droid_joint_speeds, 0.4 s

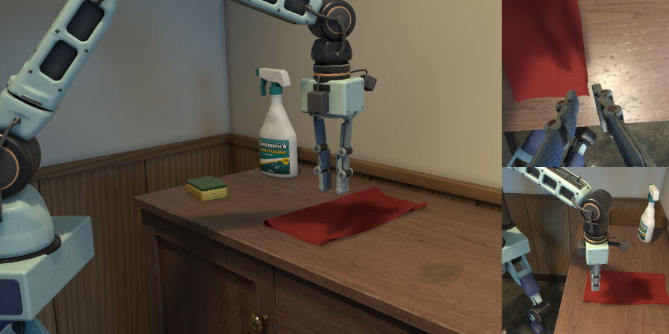R joints -15 31 8 82 -4 67 -32, 544 196 115, 0 1 -100, 82 -57 -1, 24. Torso joints 281. Camera 568 -978 429, -14 96 -24, 99 13 -5

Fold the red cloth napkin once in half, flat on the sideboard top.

[-0.02, 0.06, -0.12, 0.40, 0.04, -0.46, 0.05, 0.83, 0.003]
